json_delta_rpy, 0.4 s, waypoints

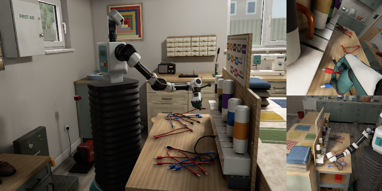R 460 -467 69, 11 -17 -98, -82 -58 0, 0, tips 18 38 106, 19 53 107, 6 45 63, -10 43 56, -22 42 51. Base. Camera -851 -1684 593, 53 82 -22, 83 -55 -4

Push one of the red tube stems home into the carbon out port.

{"arm": {"position": {"x": 8.0, "y": -7.6, "z": -0.5}, "rotation": {"roll": 0.0, "pitch": 0.1, "yaw": 0.0}, "thumb": {"thumb_x": 4.0, "thumb_y": 25.6, "thumb_z": -19.9}, "index": {"index_x": 6.2, "index_y": -25.1, "index_z": -20.8}, "middle": {"middle_x": 0.0, "middle_y": -0.7, "middle_z": 0.2}, "ring": {"ring_x": -0.1, "ring_y": 0.3, "ring_z": -0.2}, "little": {"little_x": 0.4, "little_y": 0.0, "little_z": 0.0}}, "base": {"forward": -0.1, "left": 0.0, "turn_left": 0.0}}
